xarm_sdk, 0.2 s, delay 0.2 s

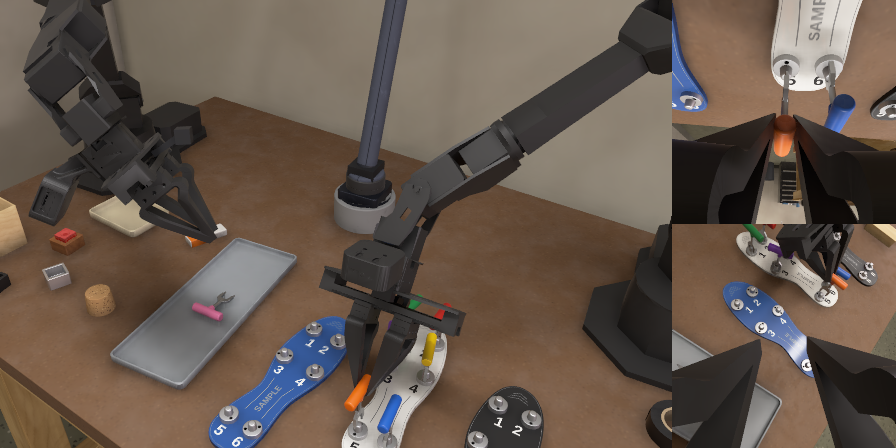R 376 -12 197, -17 60 -78, 78 57 27, 28. L 380 182 72, 63 -1 -78, 2 100 1, 10. Camera 783 356 564, -74 -38 -56, -47 88 1
right.set_servo_cartesian([376.2, -12.0, 197.0, 160.8, -34.5, 137.4])
right.set_gripper_position(361)
left.set_servo_cartesian([380.2, 182.2, 72.2, 179.2, 39.0, 178.2])
left.set_gripper_position(134)

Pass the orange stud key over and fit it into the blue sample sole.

right.set_servo_cartesian([376.1, -12.1, 197.1, 160.8, -34.5, 137.5])
left.set_servo_cartesian([379.8, 180.7, 81.1, 178.6, 38.7, 176.8])
left.set_gripper_position(5)
